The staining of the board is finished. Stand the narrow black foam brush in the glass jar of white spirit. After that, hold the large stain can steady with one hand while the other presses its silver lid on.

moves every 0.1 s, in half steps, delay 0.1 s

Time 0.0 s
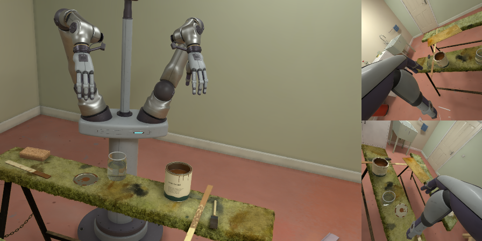C521 R417609590500600500529500404106t516488636i528615637m505616638r482616634 L522607630500600500471500596106t516512636i528385637m506384638r482384634

hold
Lm500501500
Lm500519500r501510502
Lm500542495r504541499
Lm500564476r506569479
Li500501500m500558461r505568459
Lr503540464
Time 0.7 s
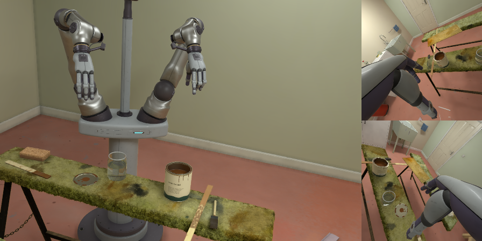C521 R417609590500600500529500404106t516488636i528615637m505616638r482616634 L522607630500600500471500596078t516512636i528385637m505451617r488453616

hold
Lm500503495r500505490
Li500501500r500503491
L502506494500498500500t500494501i499509501
L506514483499494502500t500489501i499514501
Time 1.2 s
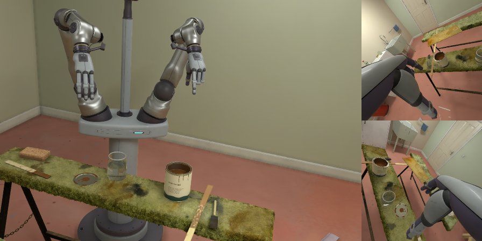C521 R417609590500600500529500404106t516488636i528615637m505616638r482616634 L523608630500600500471500596068t517511636i528389638m506463599r489469589

L511526466497486503500t500487501i499514501
L516540451496478505500t500488500i499512498
L521552437496472505500t500490499i499511490
L524558428494468504500t500490492i499511481
L526562422494468504500t500489484i499511479
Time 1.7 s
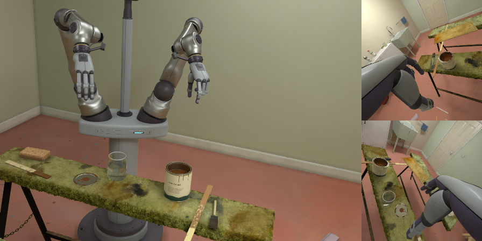C521 R417609590500600499529499404106t516488636i528615637m506616638r482616634 L527619615496600496451501587037t517491635i526411629m506463599r489469588

L526562422494468506500t500488481i499511485
L526562422494466506500t500489485i499511493
L526562422492466506500t500490491i499510498
L524562422492466506500t500490495i500505500
L525560424494466504500t500496498i500504500
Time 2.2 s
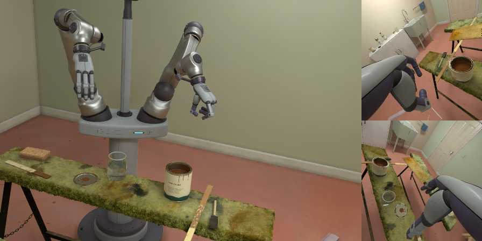C521 R417609590500600499529499404106t516488636i528615637m506616638r482616634 L533635594492599490427501569011t517473614i525427614m505463599r489469588

L527562420494466504500t500496499
L526560422492468506500t500499500i500502499m500501499
L524562422492466506500t500495498i499505497m500502495r500501496
L523560423494466504500t500500499i500501500m500500499r500501500
L524562422494468504500t500497499i500503499m500501498r500501498
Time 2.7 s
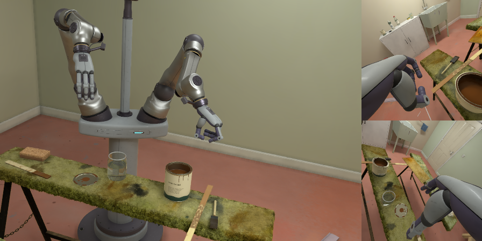C521 R417609590500600499529499404106t516488636i528615637m505616638r482616634 L540652573490598482410499543003t517468612i525432612m506465596r489470586

L526564422494466506500t500501501i500497502m500499503r500499502
L525564424494466506500
L523566425494468504500m500499502
L522568427495474503500
L521568431495480503500
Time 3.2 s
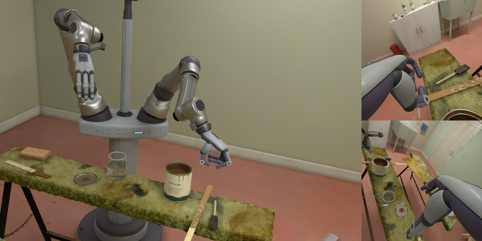C521 R417609590500600499529499404106t516488636i528615637m506616638r482616634 L546670552491596475401495516006t517469613i525429614m506464599r489469588

L520572435497486501500
L517566442498494499500
L513552454498498499500
L510536470
L506518483
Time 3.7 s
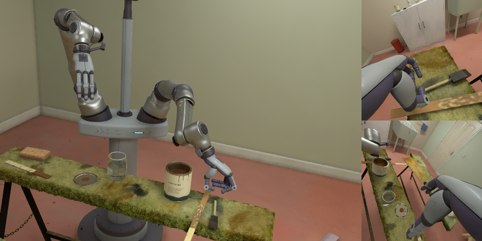C521 R417609590500600499529499404106t516488636i528615637m505616638r482616634 L551685539491596474401494509006t517469613i525429614m505464599r489469588

L503508492
hold
hold
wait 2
L498508499
L495516496497502501500t500498500i500503499m500501499r500501499
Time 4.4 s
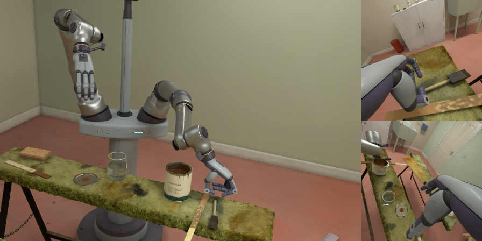C521 R417609590500600500529500404106t516488636i528615637m505616638r482616634 L551686538492596473401494509006t517469613i525429614m505464599r489469588

L493528496497506503500i500502500m500500501r500501500
L491532497499506504500t500497499i500503499m500500499r500501499
L492534497499504504500t500499500i500500501m500499500r500500501
L493530496499504504500
L498524499i500499500
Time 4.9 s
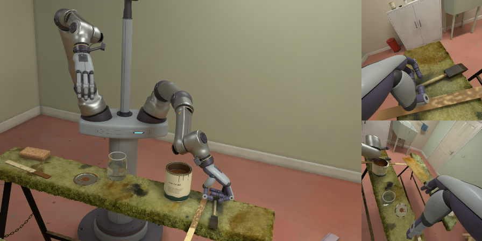C521 R417609590500600500529500404106t516488636i528615637m505616638r482616634 L549694537488595472401492513002t517466612i525431614m505463598r489470588

L498522499t500501500
L502516501
L500512500
hold
hold
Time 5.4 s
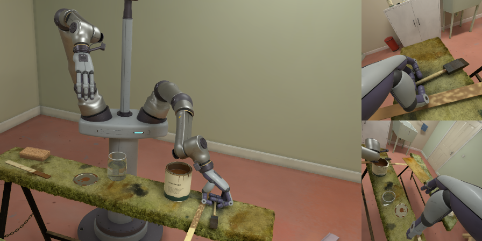C521 R417609590500600500529500404106t516488636i528615637m505616638r482616634 L549698537487595472401491514004t517467612i525431614m505463598r489470588

Lt500498500i500502500
Lt500495500i500505500
hold
Li500505500
Lt500498500i500505500
Lt500498500i500505500
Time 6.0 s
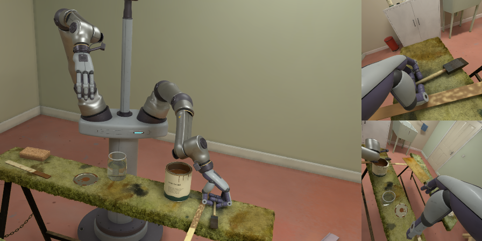C521 R417609590500600500529500404106t516488636i528615637m505616638r482616634 L548698537487595472401491514000t518463613i524437614m505463598r489470588

Lt500497500i500505500
Lt500501500i500500499
Lt500499499i500501499m500501498r500500498
Lt500498498i500502498m500502495r500502495
Lt500497499m500502495
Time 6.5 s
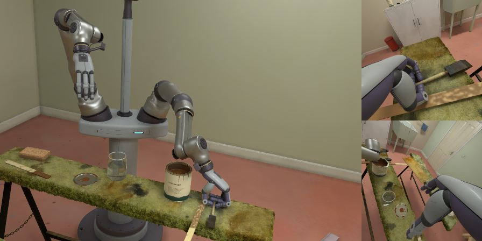C521 R417609590500600500529500404106t516488636i528615637m506616638r482616634 L549698537487595472401491514000t518462612i524440614m505464597r489470587

Li500503499m500502495r500501495
Lt500498499m500502495r500501495
Lm500502495r500501495
Lm500502495r500501495
Lm500501495r500501495
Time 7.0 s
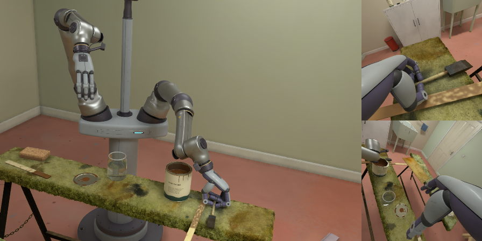C521 R417609590500600500529500404106t516488636i528615637m506616638r482616634 L548698537487595472401491514000t518460613i524440614m505467589r489472579

L500494500t500499499m500501495r500500496
L502486501i500502499m500500498r500499498
L502482507m500499501r500499501
L501484515m500499503r500499502
L503480524t500500499m500499503r500499503
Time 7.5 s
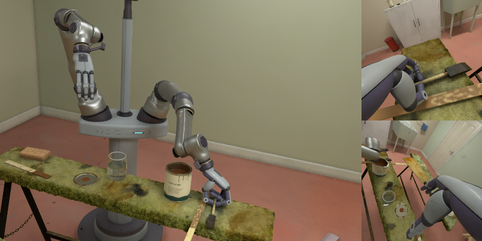C521 R417609590500600500529500404106t516488636i528615637m506616638r482616634 L549696538487595472401491514000t518460613i524440614m506467585r489472575

L503476528
L504478527
L502484520500500500500
L501492511
hold
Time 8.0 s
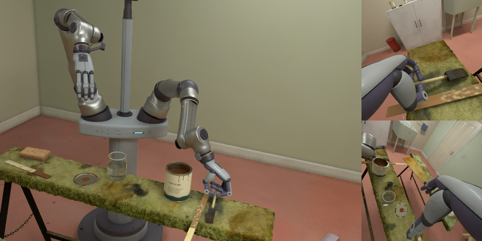C521 R417609590500600500529500404106t516488636i528615637m505616638r482616634 L549691544488595472401491514000t518461612i524440614m505467587r489471578

hold
L500486500
L497468501
L496442501501504496500
L493424502504510493500
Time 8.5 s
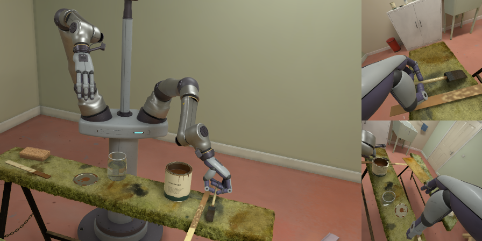C521 R417609590500600500529500404106t516488636i528615637m506616638r482616634 L549686544488595472401491514000t518461612i524440614m505467587r489471578

R497506497500494500500 L491410501506516489500
R495514490500488500500 L492408499509522486500
R491524482500480500500 L492410499510526482500
R489532477500470500500 L489410501511530480500
R485538474501464498500 L489410501511530480500
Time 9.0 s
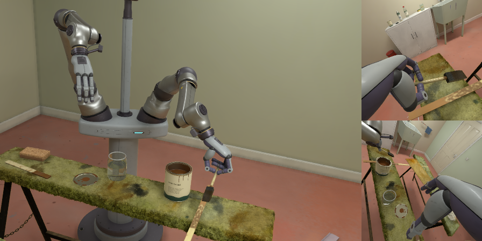C521 R416613588500600500541500409106t516488636i528615637m505616638r482616634 L547662545496598480406503533000t518461612i524440614m506467587r489471578

R484540472501462498500 L487410502511530480500
R485540470498462499500 L480414504513530481500
R485542470498462499500 L470416507513530481500
R485542470500462500500 L458426511511530480500
R484542472500462500500 L448436516510530482500t500499500i500503498
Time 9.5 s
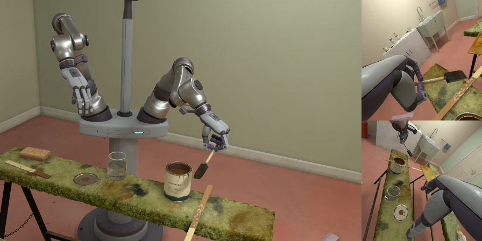C521 R411625579501600500572499431106t516488636i528615637m506616638r482616634 L541637547512599491422515561000t518461612i524440614m506467587r489471578

R484544472500460500500 L434448520510530482500
R482542471500460500500 L424458525511530480500r500500499
R483542469500462500500 L419472528511528480500t500498499m500500499
R484542472500462500500 L417480527513528481500i500503499
R484542472500462500500 L415488528513530481500t500498499m500501498r500501498
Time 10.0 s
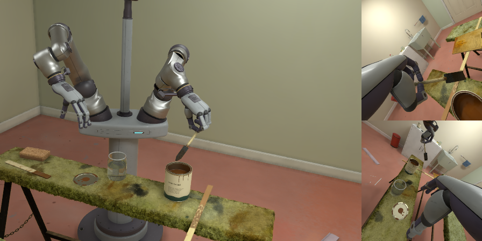C521 R407636571501600500592499461106t516488636i528615637m506616638r482616634 L521626554528596495445520581000t517460613i524441614m506467587r489471577

R485542470498462499500 L411492532510530482500i500504498m500501498r500501497
R486540472498464499500 L414500530510528482500t500498498m500501497
R485538474500466500500 L414502530513530481500r500500498
R490528480500476500500 L414504530513530481500m500500498r500500498
R494518487500484500500 L411504532512530483500
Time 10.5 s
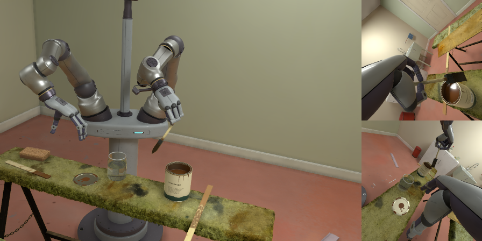C521 R403646565501600500600499490106t516488636i528615637m506616638r482616634 L501625562543590495471519594000t517460613i524441614m506468584r489472574

R497508495 L411508532512530483500t500499499i500503498r500499500
L414512530512528483500m500500502r500500502
L411516532511530480500m500500503r500500504
L416520529511528480500m500499504
L421522528509524484500m500499503r500500503
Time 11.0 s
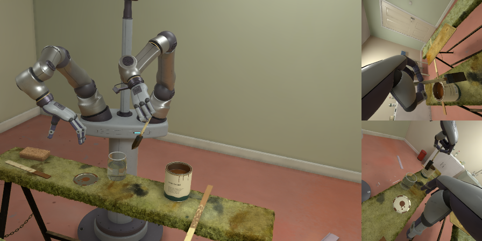C521 R403647564501600500600499495106t516488636i528615637m505616638r482616634 L477628570557582489502512599000t517460613i524441614m505468585r489472576

L426524526508520488500
L447520520506514494500
L466514514503508497500
L485506506
L496502501
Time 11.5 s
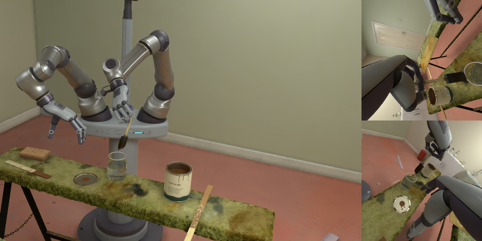C521 R403647564501600500600499495106t516488636i528615637m505616638r482616634 L463633575562577485516506598000t517460613i524441614m505467587r489472578

L500500500502500501500
hold
L500500500500500500500
hold
L500502500
L496510499
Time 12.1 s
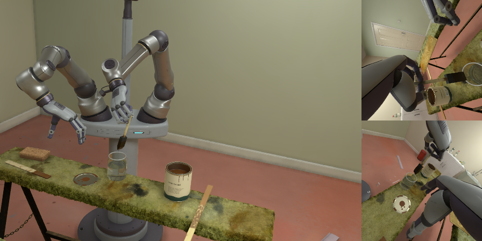C521 R403647564501600500600499495106t516488636i528615637m505616638r482616634 L462633575562577486516505599000t517460613i524441614m505467587r489472578

L492520499
L489536501
L487550500
L490560499
L493564502
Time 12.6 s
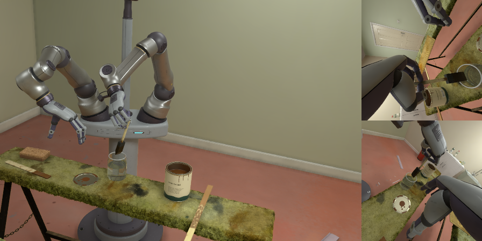C521 R403647564501600500600499495106t516488636i528615637m506616638r482616634 L460642575562577486516505599000t517460613i524441614m506467587r489472578

L495562503
L495560503
L497552501
L498542499
L498528499
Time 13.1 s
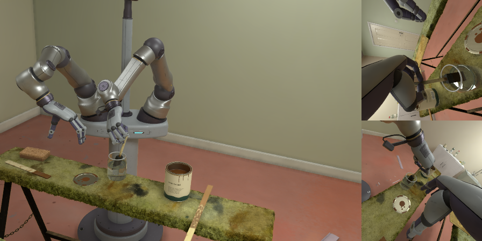C521 R403647564501600500600499495106t516488636i528615637m505616638r482616634 L459658575562577486516506599000t517460613i524441614m505467587r489472578

L497520501
hold
L500502500
hold
hold
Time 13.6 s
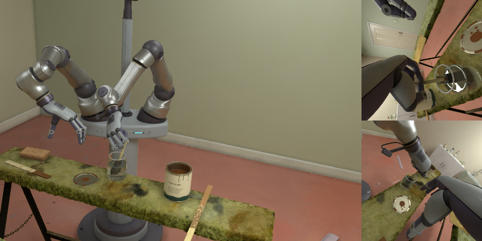C521 R403647564501600500600499495106t516488636i528615637m506616638r482616634 L458661576562577486516506599000t517460613i524441614m505467587r489472578

Li500501499
Lt499500500i500499500
Lt500501500
Lt500502500i500498500
Lt500503500i500498500
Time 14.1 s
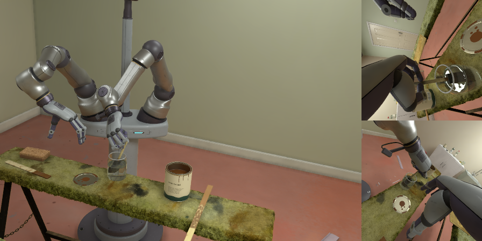C521 R403647564501600500600499495106t516488636i528615637m505616638r482616634 L458661576562577486516505599000t517460613i524440614m506467587r489472578

Lt501507501i501492500m500499505r500499505
Lt500511501i501487500m500498508r500499507
Li501487500m500498508r500498508
Lt500506501m500498506
Lt500502500r500499503
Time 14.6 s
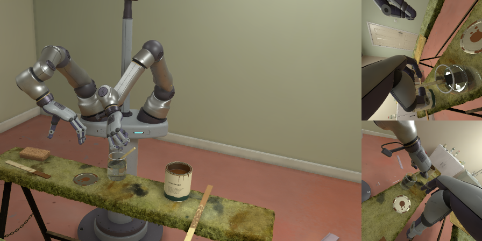C521 R403647564501600500600499495106t516488636i528615637m505616638r482616634 L458661576562577486516506599010t517472614i525426614m505465596r489470585

Lt500501499m500499502r500500502
hold
Lr500500501
hold
hold
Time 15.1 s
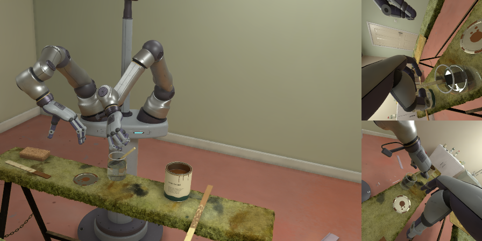C521 R403647564501600500600499495106t516488636i528615637m505616638r482616634 L458661576562577486516505599013t517473614i525424614m506464598r489470588

Rm500499500
Rm500486501r501492501
Rm500452492r503464500
Rm500438479r506435483
Rm500443464r505433465
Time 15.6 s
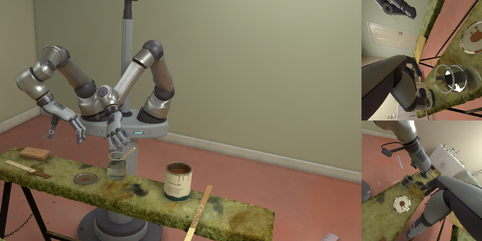C521 R403647564501600500600499495095t516488636i528615637m505583636r485592635 L458661576562577486516505599013t517473614i525424614m506464598r489470588

Rm500469472r503454458
Rr501481476
Rm500494492r500494490
Rr500497493
Rt500505501i500494501m500498496 L497494503498502499500
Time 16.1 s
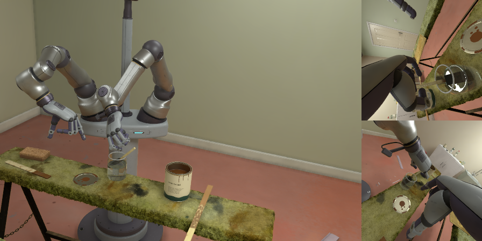C521 R403647564501600500600499495072t517488636i528615637m506538601r489532594 L458661576562577486516505599013t517473614i525424614m505464598r489470588

Rt500511501i499489501 L489482509498504499500
Rt500513501i499487501 L478468522500506500500
Rt500512500i499489500 L468456540505508497500
Rt500510500i499490500 L469458555515508494500
Rt500508500m500499499r500500498 L474468565530504493500
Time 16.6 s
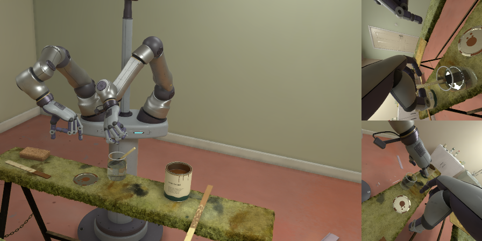C521 R403647564501600500600499495048t517503637i527599639m506537598r489530589 L453653582562577484522503598013t517473614i525424614m505464598r489470588

Rt500502500i500501500m500500501r500500499 L481482570546502496500
Rt500501500i500501500m500500501 L486494567554500503500
Rt500513499i499487499m500499498r500500498 L488500561558502511500
Rt500501500i500500499m500500499r500500501 L487506557559504520500
Rt500501500i500499500r500500501 L485512552556506529500
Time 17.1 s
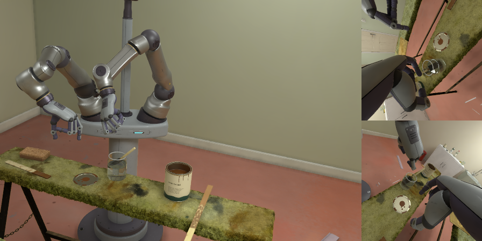C521 R403647564501600500600499495032t517514637i526589638m505536598r489530587 L449651601560578516526462589013t517473614i525424614m506464598r489470588

Rt500494500i501505500m500501501 L483514545552508534500
Rt500496500i500501500 L480516540546512539500
L479518537543512542500
L480520534540510545500
L479522531539512549500
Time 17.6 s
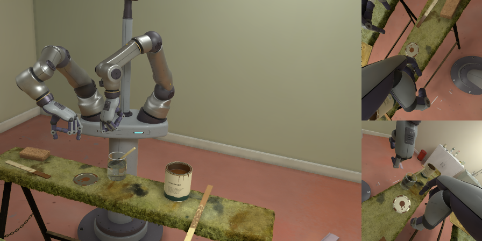C521 R403647564501600500600499495041t517508637i526594638m506537598r489530588 L443655614537581546550441563013t517473614i525424614m506464598r489470588

L479524531535510552500
L480526529530508554500
R503504499 L482526528528504556500
R505512497 L481528525527502558500
R513524494 L482532523525496557500
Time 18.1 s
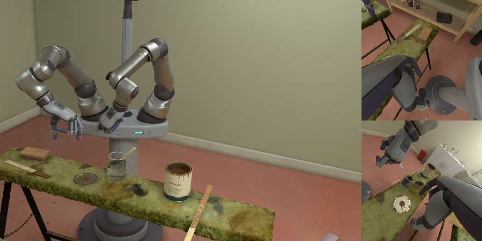C521 R403648563501600500600499495041t517508637i526594638m505537598r489530588 L436661624504574567581458542013t517473614i525424614m505464598r489470588

R520536490 L484536522523492556500
R527546488 L489540520521486556500
R529554489 L491544514522478554500
R532556487 L494548511521472551500
R532558485 L497550508520466547500
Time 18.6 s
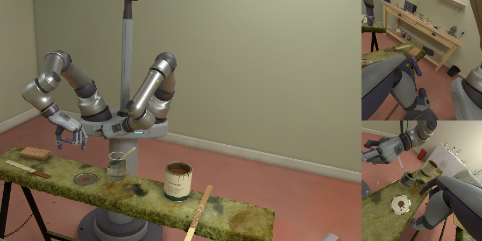C521 R409660561501600500600499495041t517508637i526594638m505537598r489530588 L430670630463551578588493547013t517473614i525424614m506464598r489470588

R532558485 L500552506520460542500
R527554488 L501550504519456538500
R525554489 L501550503519452532500
R522554491 L503550499519448525500
R517548493 L503552499519446519500
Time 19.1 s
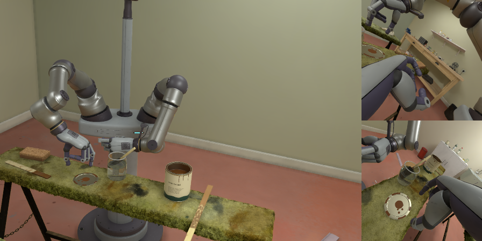C521 R417675557501600500600499495041t517508637i526594638m505537598r489530588 L428682630422518560562510578013t517473614i525424614m505464598r489470588

R512544496 L503556499520446511500
R509536499 L501564496518452504500
R507524498 L498572493515460501500
R504512499 L496564492509474499500
L496550492506486500500
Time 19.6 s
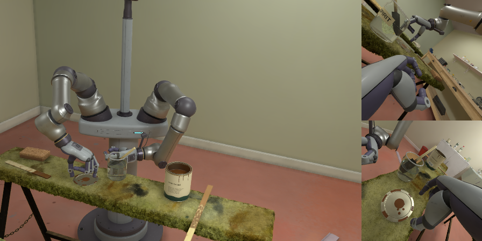C521 R420684556501600500600499495041t517508637i526594638m506537598r489530588 L427698627403505524524500597013t517473614i525424614m505464598r489470588

L497530495
L499512497
R500500500
hold
hold
